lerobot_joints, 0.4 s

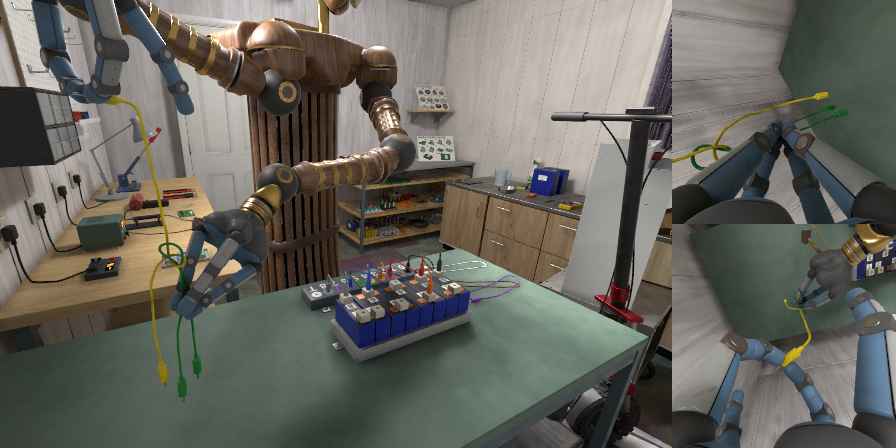R joints 105 112 -82 89 112 -98 -22, 410 -782 536, 0 0 -100, 99 17 0, 6, tips 0 -12 162, 116 0 177, 0 13 163, -115 0 177. L joints -40 68 -78 61 30 -36 87, 411 -714 243, 22 -83 -51, -78 17 -61, 0, tips 0 7 182, 10 -3 184, -1 -13 183, -10 -2 184. Torso joints 440. Base. Camera 876 -892 529, -62 71 -33, 75 66 1
{"right_j1.pos": 104.6, "right_j2.pos": 112.0, "right_j3.pos": -81.6, "right_j4.pos": 89.3, "right_j5.pos": 111.7, "right_j6.pos": -97.6, "right_j7.pos": -21.7, "right_grip.pos": 3, "right_thumb_x.pos": 0.0, "right_thumb_y.pos": -12.5, "right_thumb_z.pos": 162.5, "right_index_x.pos": 115.7, "right_index_y.pos": -0.5, "right_index_z.pos": 176.9, "right_middle_x.pos": 0.1, "right_middle_y.pos": 13.2, "right_middle_z.pos": 162.6, "right_ring_x.pos": -115.1, "right_ring_y.pos": -0.1, "right_ring_z.pos": 177.1, "left_j1.pos": -40.1, "left_j2.pos": 67.8, "left_j3.pos": -78.2, "left_j4.pos": 60.7, "left_j5.pos": 29.9, "left_j6.pos": -36.4, "left_j7.pos": 86.8, "left_grip.pos": 0, "left_thumb_x.pos": 0.0, "left_thumb_y.pos": 6.9, "left_thumb_z.pos": 182.3, "left_index_x.pos": 9.7, "left_index_y.pos": -2.6, "left_index_z.pos": 183.6, "left_middle_x.pos": -1.3, "left_middle_y.pos": -12.7, "left_middle_z.pos": 183.0, "left_ring_x.pos": -9.8, "left_ring_y.pos": -2.1, "left_ring_z.pos": 183.7, "t1.pos": 439.9, "forward.pos": 0.0, "left.pos": 0.0, "turn_left.pos": 0.0}

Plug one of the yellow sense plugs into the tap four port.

{"right_j1.pos": 104.5, "right_j2.pos": 112.0, "right_j3.pos": -81.6, "right_j4.pos": 89.3, "right_j5.pos": 111.7, "right_j6.pos": -97.6, "right_j7.pos": -21.7, "right_grip.pos": 0, "right_thumb_x.pos": 0.0, "right_thumb_y.pos": -2.9, "right_thumb_z.pos": 155.2, "right_index_x.pos": 115.5, "right_index_y.pos": -0.5, "right_index_z.pos": 177.0, "right_middle_x.pos": -0.4, "right_middle_y.pos": -2.8, "right_middle_z.pos": 150.6, "right_ring_x.pos": -115.2, "right_ring_y.pos": -0.1, "right_ring_z.pos": 176.8, "left_j1.pos": -40.5, "left_j2.pos": 66.2, "left_j3.pos": -78.4, "left_j4.pos": 59.0, "left_j5.pos": 30.7, "left_j6.pos": -35.4, "left_j7.pos": 85.1, "left_grip.pos": 0, "left_thumb_x.pos": 0.0, "left_thumb_y.pos": -17.0, "left_thumb_z.pos": 168.7, "left_index_x.pos": -23.9, "left_index_y.pos": 0.1, "left_index_z.pos": 162.9, "left_middle_x.pos": -0.3, "left_middle_y.pos": 20.2, "left_middle_z.pos": 161.9, "left_ring_x.pos": 23.6, "left_ring_y.pos": -0.5, "left_ring_z.pos": 163.7, "t1.pos": 439.9, "forward.pos": -0.1, "left.pos": 0.3, "turn_left.pos": 0.0}
